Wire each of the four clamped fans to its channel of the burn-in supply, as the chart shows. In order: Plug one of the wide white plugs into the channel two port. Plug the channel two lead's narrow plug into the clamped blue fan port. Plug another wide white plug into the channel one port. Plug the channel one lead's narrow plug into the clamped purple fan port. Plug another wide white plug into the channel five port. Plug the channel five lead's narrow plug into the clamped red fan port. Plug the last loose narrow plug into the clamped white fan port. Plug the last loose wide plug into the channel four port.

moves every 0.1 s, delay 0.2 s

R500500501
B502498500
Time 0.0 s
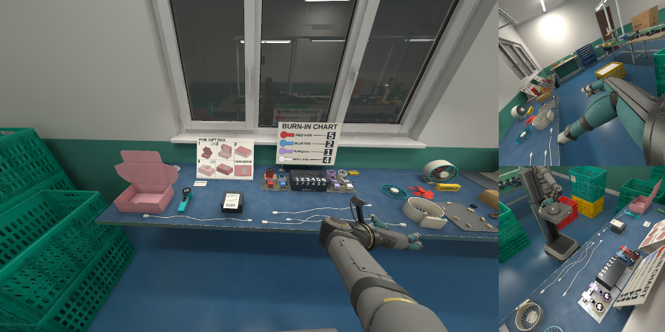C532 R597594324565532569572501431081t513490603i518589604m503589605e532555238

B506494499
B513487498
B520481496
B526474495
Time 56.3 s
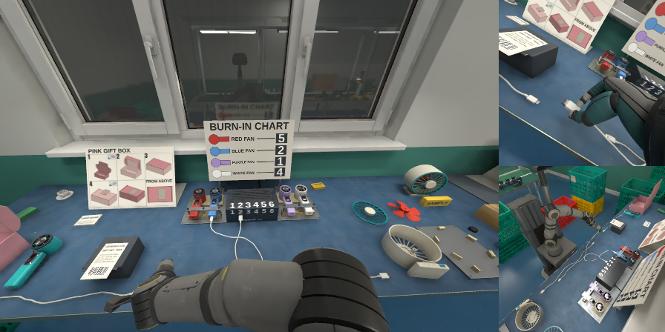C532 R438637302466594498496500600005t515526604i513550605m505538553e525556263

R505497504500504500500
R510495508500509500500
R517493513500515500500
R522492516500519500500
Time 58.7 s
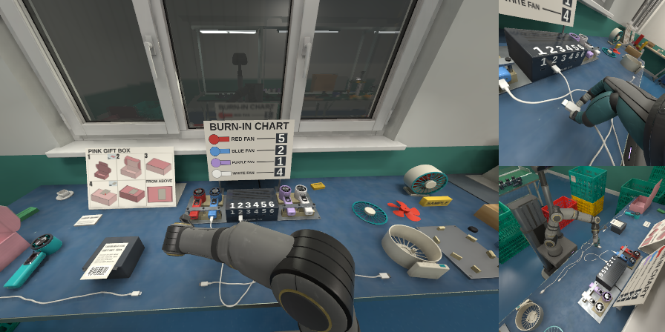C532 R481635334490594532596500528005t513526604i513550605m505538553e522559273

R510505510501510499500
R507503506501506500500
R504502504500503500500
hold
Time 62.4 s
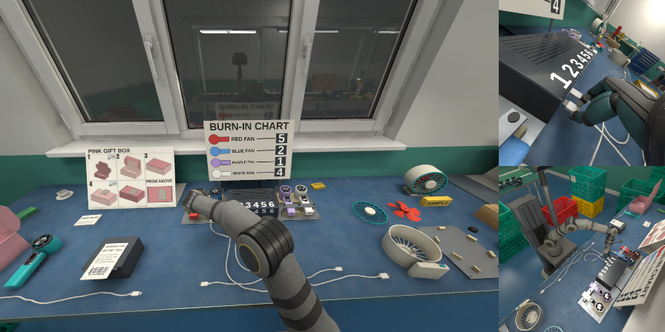C532 R485641362504596527600495503005t513526605i513550605m506538552e510576293

Rt502513496i502488496
Rt502515495i502486495
Rt502516494i503484493
Rt502518494i503482493
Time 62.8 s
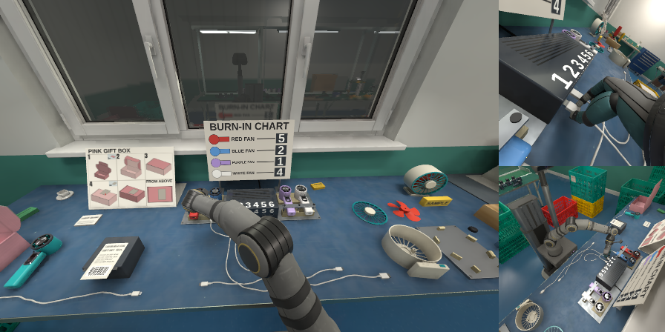C532 R485641362504596527600495503004t513527604i513550605m506538552e510576293

Rt503519493i504480491
hold
hold
R501500503500501500500t504524490i505476488
R500501504500502500500t504525489i505475488
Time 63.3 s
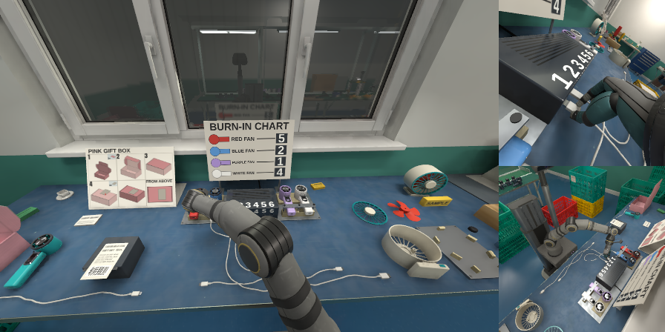C532 R485641362504596527600495503004t513527604i513550605m506538552e510576293

R500501506
R500501506500502500500t504525489
R500501506
hold
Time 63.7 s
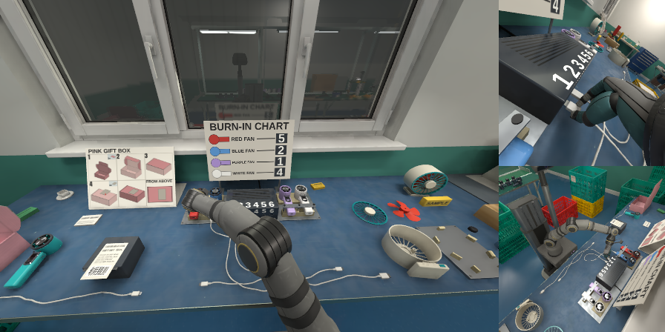C532 R485641363505596527600495501003t512528604i513550605m506538552e509578294

Ri506473487
hold
hold
hold
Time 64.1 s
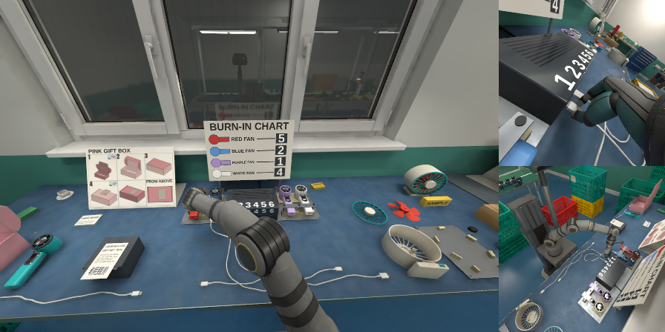C532 R484641364505596527600495500003t511529604i513551606m506538552e509579295

hold
R500500505501501501500t508532483i508465478
R500500506501502501500t509534481i509463476
R500500508t509535480i509463475
R499501508500502500500
R499501509
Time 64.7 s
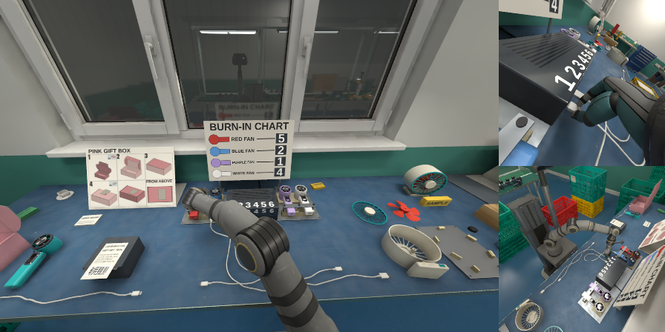C532 R484641364505596527600495498002t511529604i513551605m506538552e509579295

R499501508
R500501508
hold
hold
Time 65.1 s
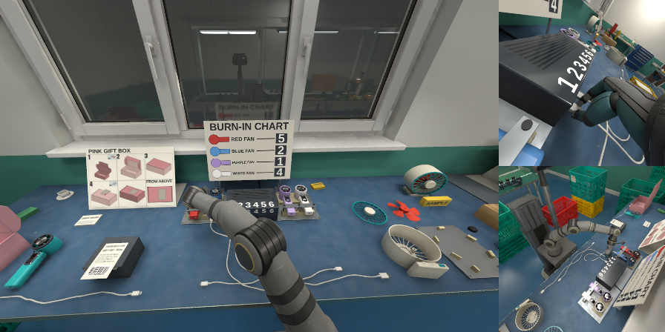C532 R484641365506596526600495497002t510529603i513551606m506538552e508581297

Rt508535480
hold
hold
hold
hold
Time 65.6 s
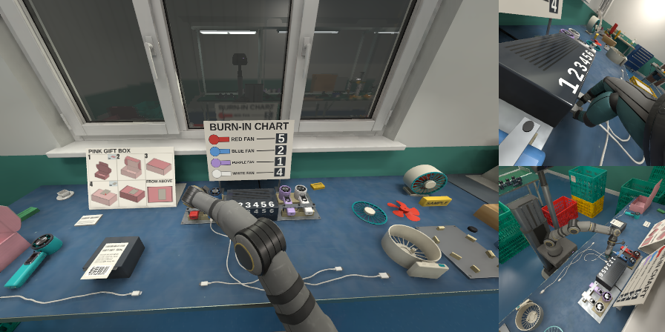C532 R484641366506596527600495497002t508530603i513551606m506538552e508581297

R500501504
R500500503
R501500502
R501499502
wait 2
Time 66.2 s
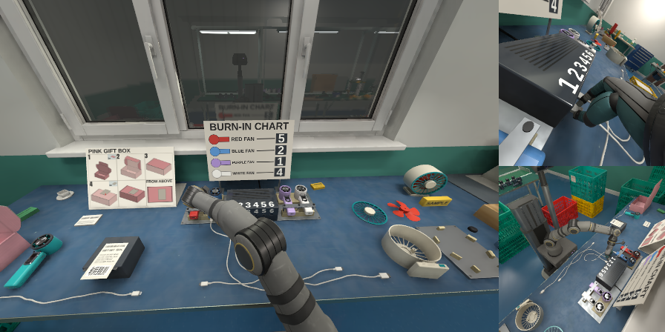C532 R484641366506596527600495497002t509530603i513551606m506538552e508581296

R500500502t507527487i506470484
Rt502510497i502489497
Rt500499500i500501500
Rt500499500i500501500
R501500502t501498500i500501500
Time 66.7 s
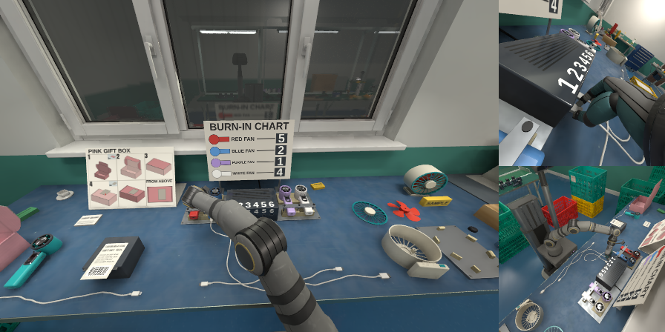C532 R484641365506596527600495497003t509529603i513552606m506538552e508581296

Rt501498500i500501500
Rt501494500i500504499m500500501
Rt503495501m500498503
Ri500502500m500500505
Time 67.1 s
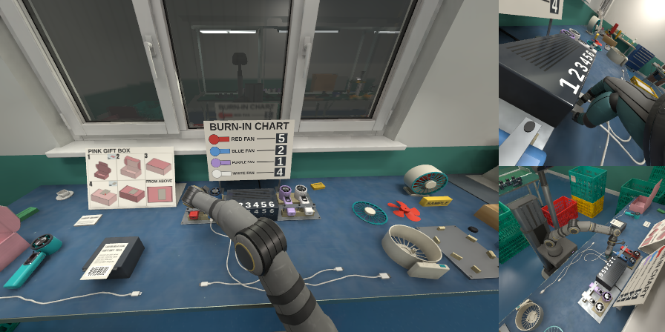C532 R484641366506596527600495497007t509526603i513554606m506538552e508581296

Rm500500505
R501498500t502500500i500499500m500500505
R501493499m500500502
R501486496m500500502
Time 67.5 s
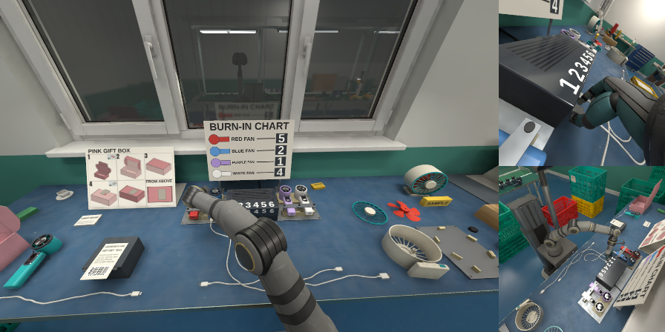C532 R484641366506596527600495497013t511522604i513557606m506537558e508581296

R501474487m500500502
R502467478m500500503
R502469476
R502478480
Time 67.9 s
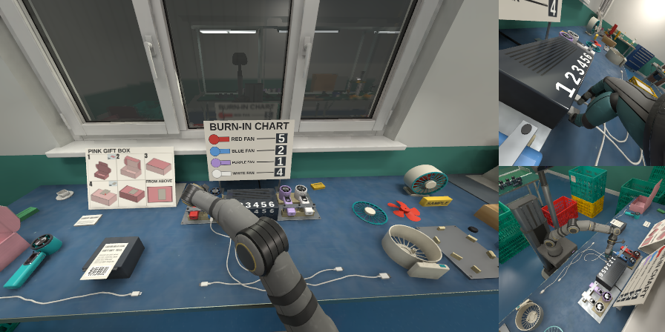C532 R484636363505596527600495497012t513522604i513556605m506536560e510576293

R501489488
hold
R501498498
hold
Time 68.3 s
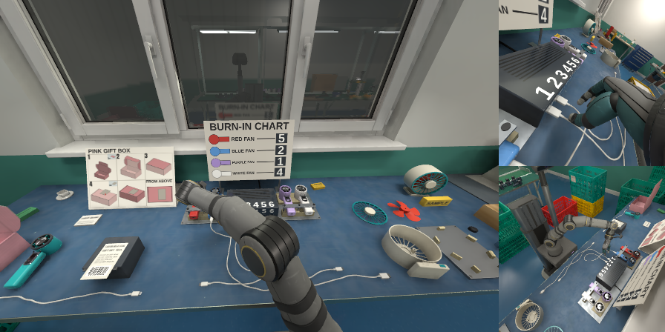C532 R484629357505596527600495498012t513522604i513556605m506537562e512572289

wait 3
Rt500499500i500502500
Rt500492502i499510502
Rt500481502i499521501
Rt500473500i500527499
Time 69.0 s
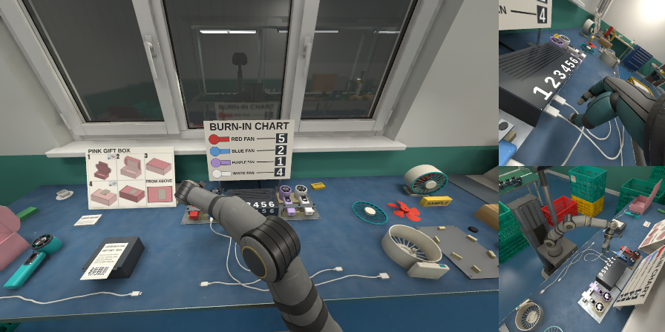C532 R485629357506596527600495497015t513520605i513560606m506537562e512572289

Rt500475497i501522496
Ri501513497
hold
hold
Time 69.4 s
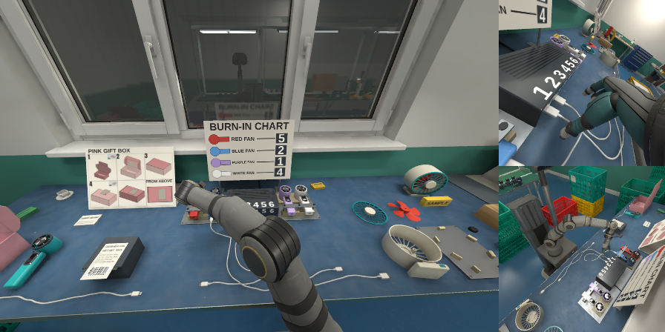C532 R485629357506596527600495497057t512492604i513588604m506537562e512572289

hold
R509500497501504500500t500508500i500494501
R519501492502509499500t501513497i500490499
R532502487503515498500t500515490i500488494
R540503483504519497500t500513487i500487487
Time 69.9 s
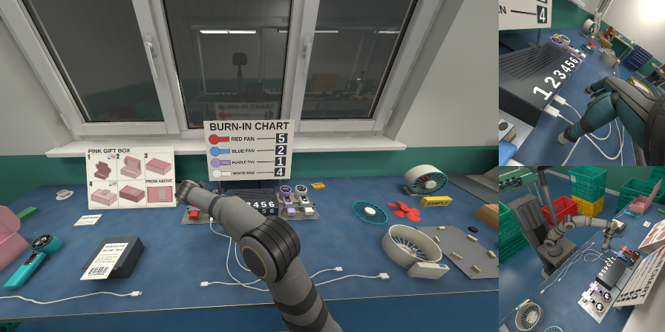C532 R486629356506596527600495495054t513494604i513585605m506537562e513571289

R545504480504522497500t500510490i500489489
R547503479504523496500t501511495i501490493
R547502479504523496500t501510498i501490498
R547502480504523496500t500505499i500495499
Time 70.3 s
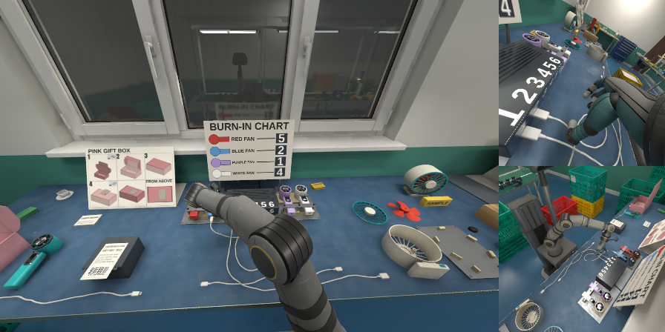C532 R499630351515594530596493474029t513511591i513568593m506537562e518566286

R547502480504523497500t500502500i500495500
R547501480504523497500i501496500
R547501480504523497500
R547500480504523496500t500503500i500498500
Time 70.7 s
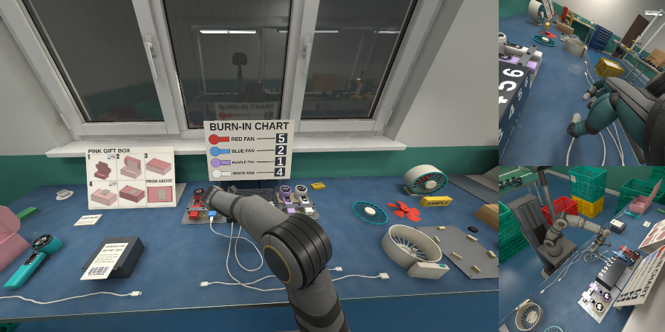C532 R515631344527592529586491449018t514518590i514560591m506537562e523563283

R547501480504523496500t500501499i500498499
R548500480504523496500t501507498i501492497m500500499
R547501480504523497500t500502500i500499500m499500500
R548501480504523497500t501505499i501496499m500500499
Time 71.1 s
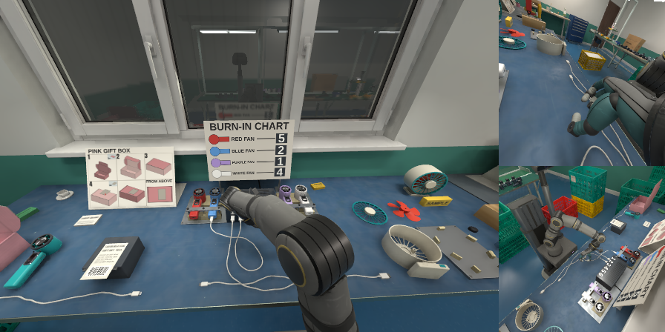C532 R531631337538589525569491428014t514520590i514557591m506537562e528560280

R547503481504523497500t500499501i499504502m500500501
R547505481504523496500
R546508481504523496500
R545512481504523496500
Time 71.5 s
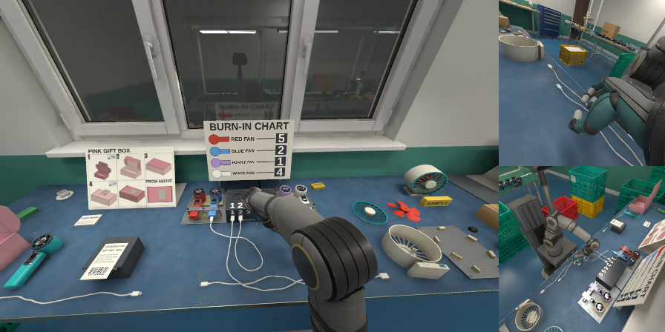C532 R547632330546587518547493412010t514523590i515555591m505537562e533558277

R542520483504523497500e504503507
R537527485504522497500
R528528489504519497500
R520525492503515498500
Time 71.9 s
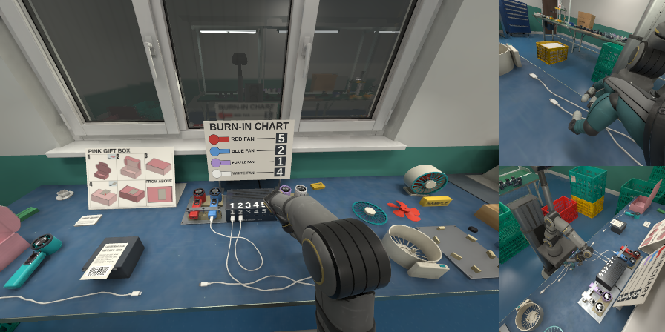C532 R562636324554584509522497402012t514522590i514557592m505537562e535559279

R513518495502510498500
R508512497501507499500
R504506499
R502503500
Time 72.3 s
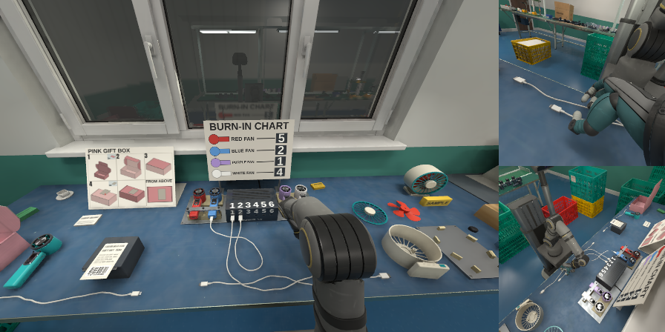C532 R569645321557582502504499400012t514522590i514557592m505537562e535561284

hold
hold
hold
hold
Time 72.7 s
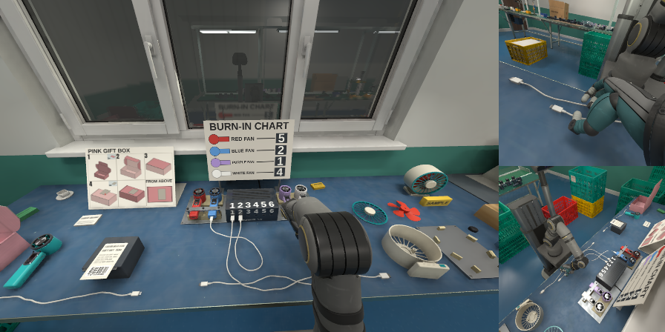C532 R569645320557582501503500400012t514522590i514557592m505537562e535561285

hold
R509504500500499500500
R518508499500498500500
R527514499500497500500
R529518499500496500500
R523519499
R515518499
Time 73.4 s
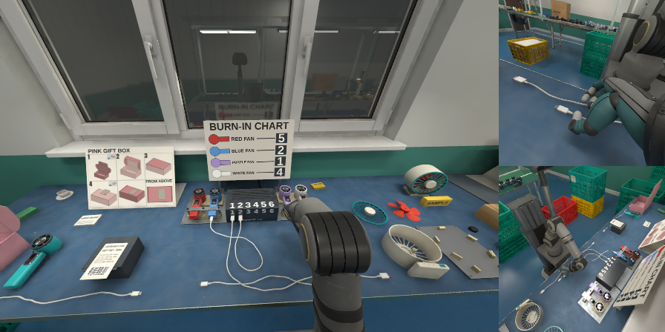C532 R575648320557582502505500400012t514522590i514557592m505537562e536562286

R507514500
R503511500
R502507501
R501505500
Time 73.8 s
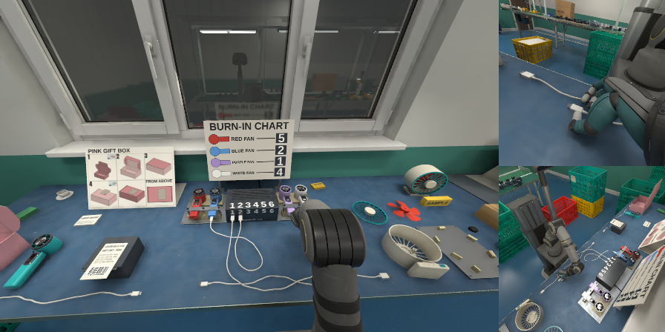C532 R580654320557582503507500400012t514522590i514557592m505537562e537564290

hold
hold
hold
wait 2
Rt500505500i500495500
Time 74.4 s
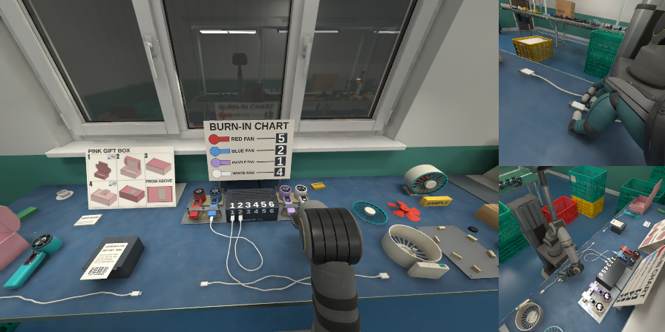C532 R580656320557582504507500400012t514522590i514557591m505537562e537564290

hold
hold
Ri501495500
hold
Rt500502500i501495500
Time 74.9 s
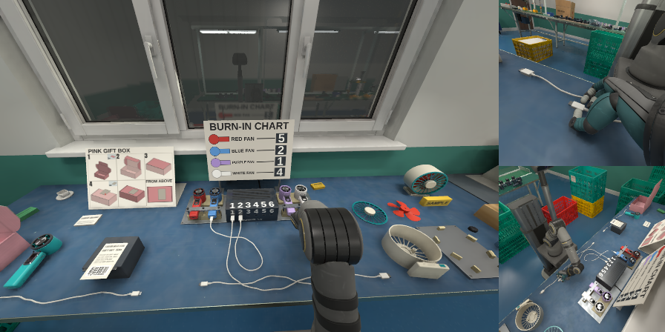C532 R580656320557582504507500400006t515526590i515553592m505537562e537564290

Ri500495500
Rt499502500i500495500
Rt500500499i500498499
Rt500507497i501492496m500500498
Rt501513493i503486492m500500497
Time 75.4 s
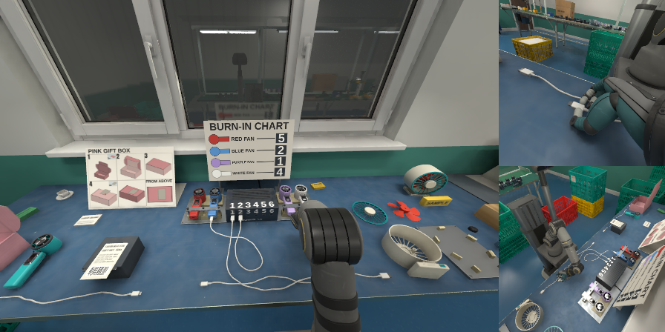C532 R580656320557582504507500400003t515527591i515549592m505537562e537564290

R500498501t502517491i504483489
R500495502m500500497
R499488503t502518490i504483488
R498480503t501514492i503486491m500500497
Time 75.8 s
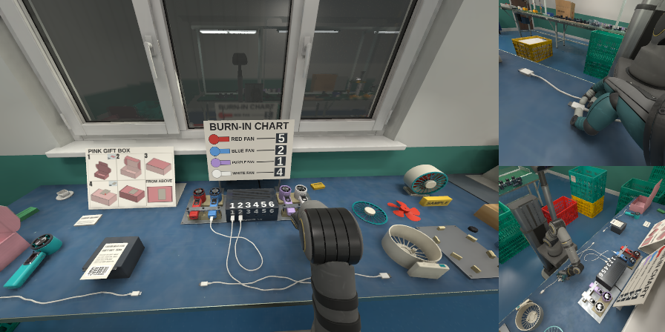C532 R580655320557582504507500400002t515528590i515548592m505537560e537564290

R496471505t501510495i502490494
R495465506t501508496i502491495m500500497
R496469506
R497476504500500500500t501509496i502490495m500500498
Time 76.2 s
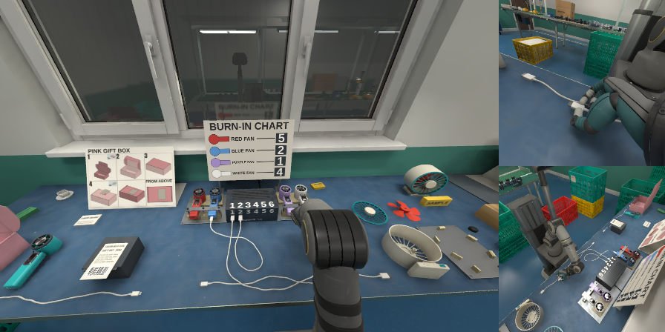C532 R579648321557582504507500400002t515528590i515548592m506537557e537562286

R499487502i501491495m500500498
Rm500501498
hold
hold
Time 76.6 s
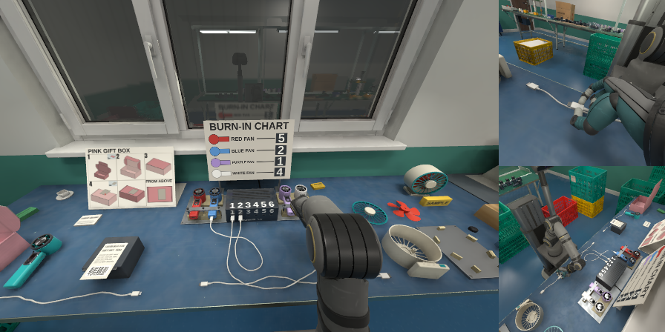C532 R578641322557582504507500400002t515528590i517548592m506537554e538560283

R498498503500496500500
R495495505500491500500
R491491509500485500500
R489488511500480500500
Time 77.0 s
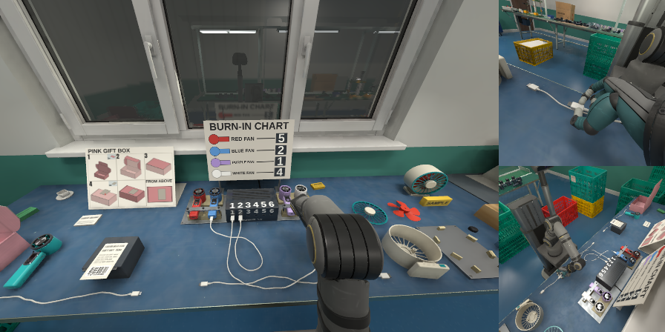C532 R578640323557582505509500400002t515528590i516548592m506538553e537560282

R488486513500478500500
R487486513500476500500
R487488514500476500500
R485490514500476500500
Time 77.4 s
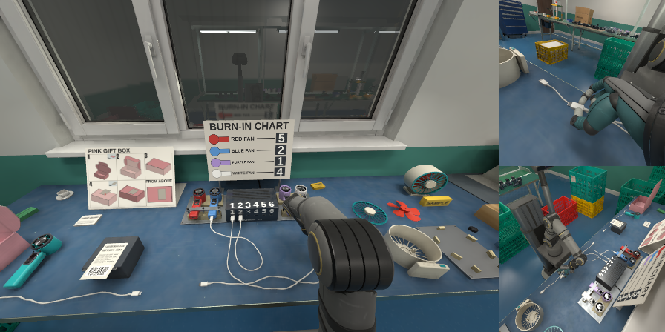C532 R574637327554582518531500405002t515528590i516548592m506538553e537557276

R485492515500477500500
R484493516500477500500
R485495516500477500500
R484496516500476500500
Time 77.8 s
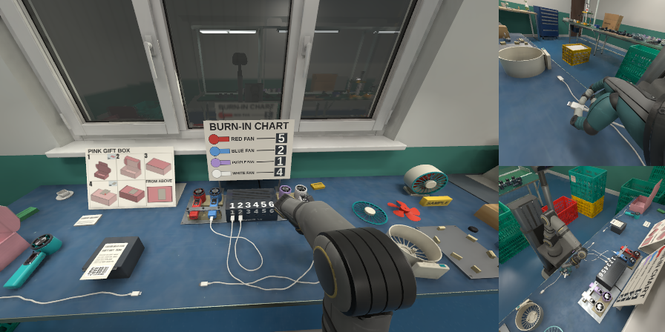C532 R569633332548582532556500417002t515528590i516548592m506538553e537556271

R484498516500476500500
R484499516500476500500
R485501516500476500500
R485502516500476500500
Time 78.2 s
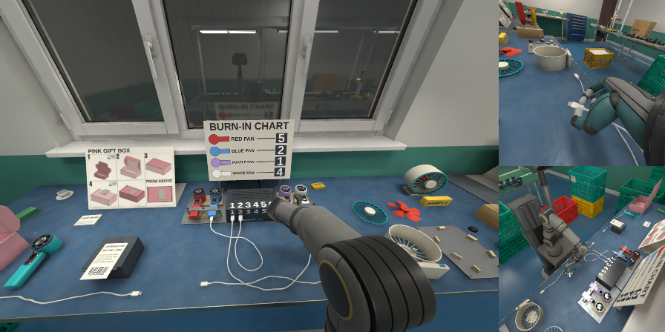C532 R563632338537582543576500435002t515528590i516548592m506538553e537555267

R485504516500476500500
R486506517500477500500
R487509517500477500500
R489511517500476500500
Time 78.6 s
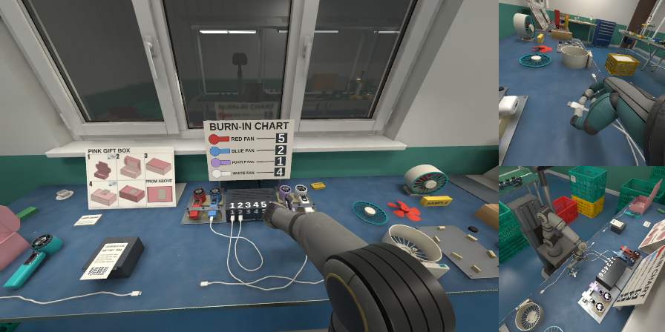C532 R557633343524582552591500459002t515528590i516548592m506538553e538554264

R490514516501476501500t502510495i501490494
R491514514500477501500t502512494i502488493
R493513512500480501500t502514492i502486491
R495511509500484500500t502516491i504485490
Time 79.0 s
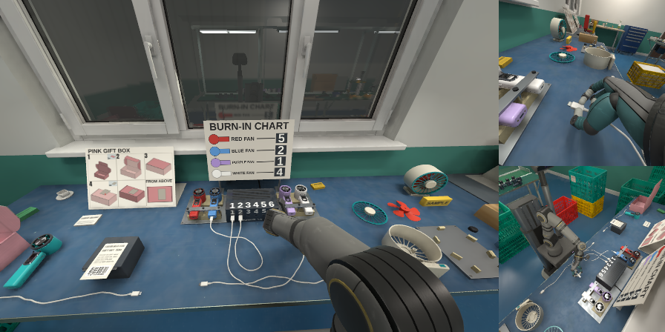C532 R553637349509582557599500485002t515528590i516548592m506538553e538554263

R497507507500489500500t502518490i504484489
R498505504500493500500t501514493i503487492
R499502503t501509496i502491495m500500499
Rt500509496
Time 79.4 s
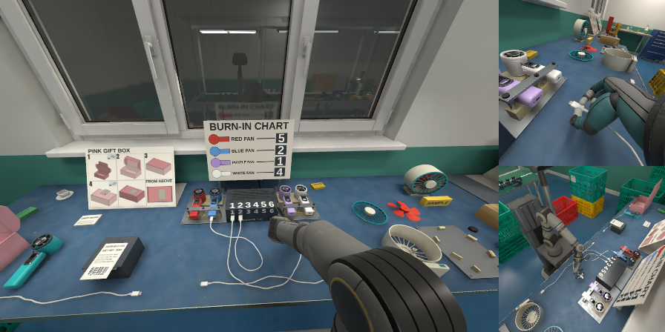C532 R551640352499582557600500503002t516528591i515548592m506538553e539554264

R500500501
hold
hold
hold
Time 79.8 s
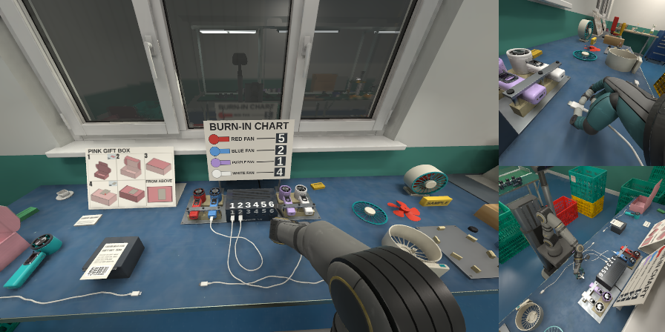C532 R550641353497582557600500505002t515528591i516548592m506538552e539554264

hold
R500503509500499499500t501510495i501490494m500500501
R500507518t501511494i501489493
R500510527500500498500
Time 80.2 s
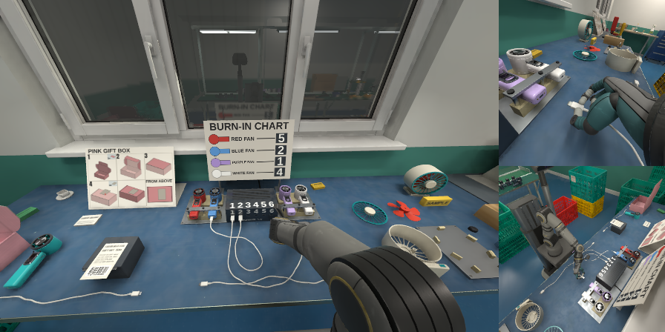C532 R550641353498582557600500505002t515528591i516548592m506538552e538554264

R500510530500501498500
R499507527
R500503522t502513493i498487491
R500501514t503516491i499485489
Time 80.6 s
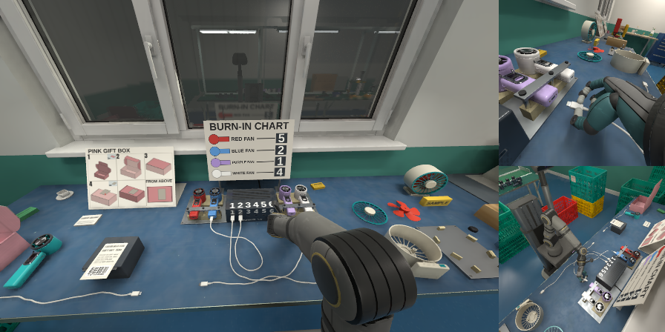C532 R550644362500582557600497504002t515528590i520547592m506538553e535557274

R500500509t502512494i498488492m500500499
R500500505t503511494i501489493
hold
hold
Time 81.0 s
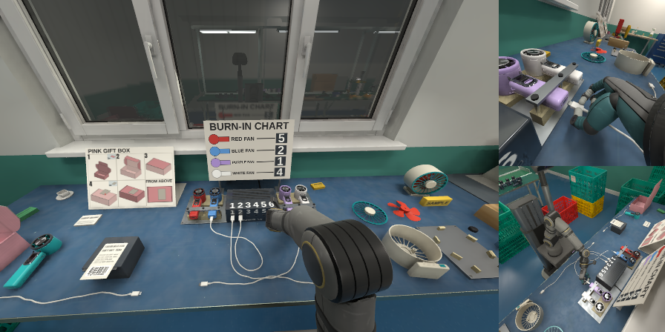C532 R550645366500582557600497504002t516528591i516548592m506538552e534558277

hold
hold
hold
hold
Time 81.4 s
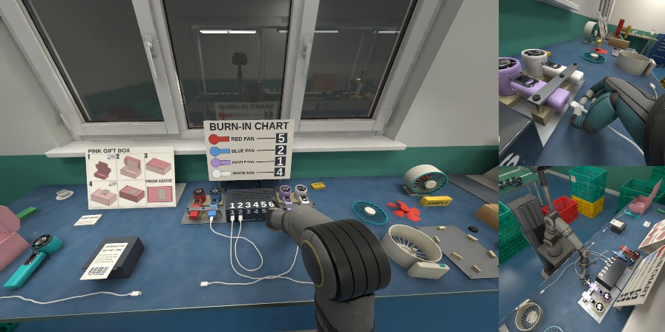C532 R550644366500582557600497504002t517528590i515547592m506538552e534558277

hold
Rt499511495i502490494m500500501
hold
hold
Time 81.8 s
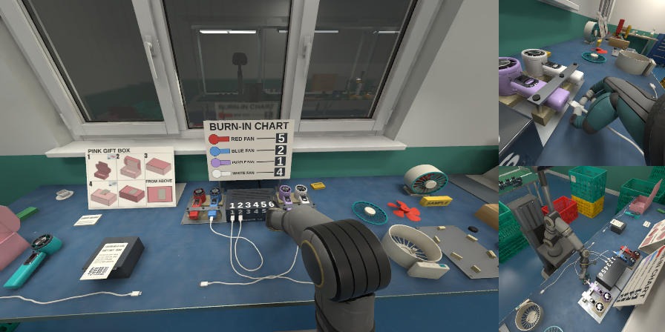C532 R550644366500582557600497504002t517528590i516547592m506538552e534558277

R500500501500498500500
R500500502500496500500
R500500503500496500500
R500500504
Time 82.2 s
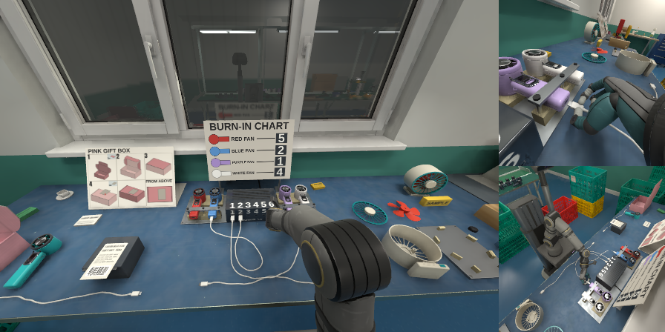C532 R550645366499582557600497506002t515528590i517547592m506538553e534558277

R500500504
R500500505
R500499505500501500500
R500499506500502500500t502512494i500488493
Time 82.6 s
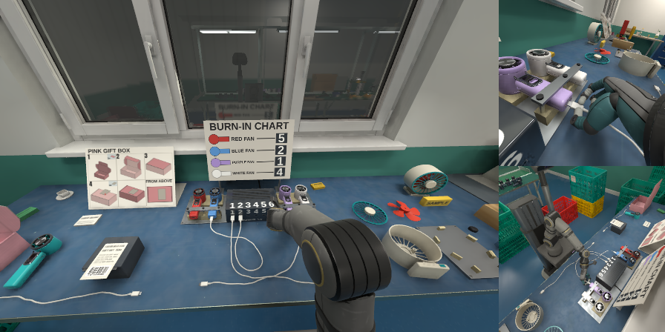C532 R550645368498582557600497508002t515528590i517547592m506538553e534558277

R500499506500503500500t504514492i501486491
R499500506500503500500t505516491i502484489
R499500506t506518489i503482487
Rt506521487i505481485
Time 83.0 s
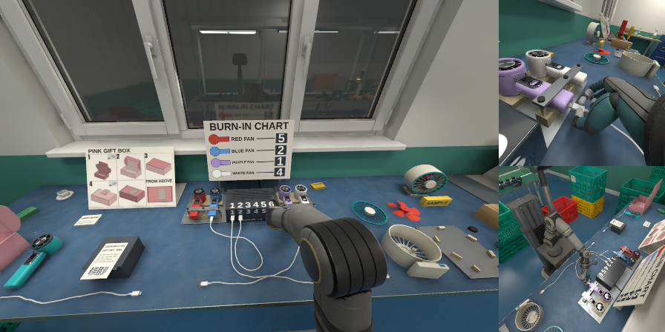C532 R550644369499582557600497506002t513528590i516548593m506538553e534559279

Rt506523485i505479483
hold
hold
hold
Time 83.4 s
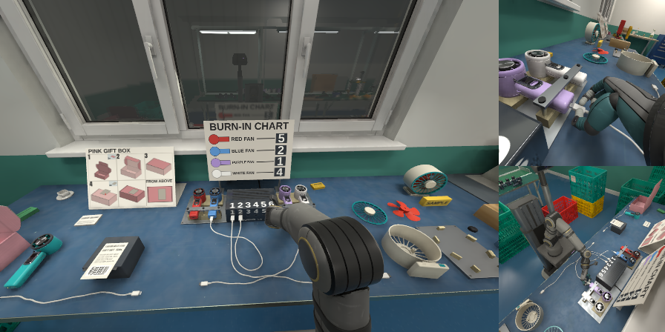C532 R550644369500582557600497505002t513528590i515548593m506538553e534559279

hold
R500500503501499500500
R500500501501498500500
R500500500500497500500
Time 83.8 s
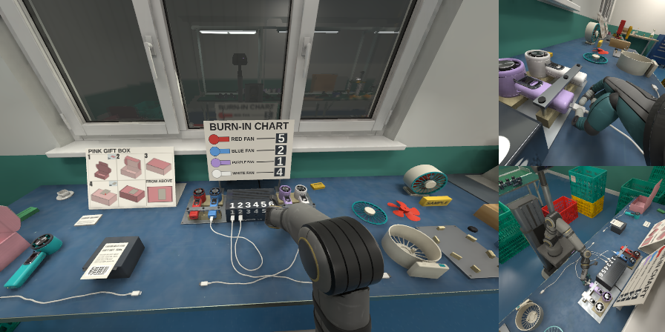C532 R550644369500582557600497505002t513528590i515548593m506538553e534559279

R500501499500497500500
R500500498
R501500496
R503501496t504519488i504482486m500500499
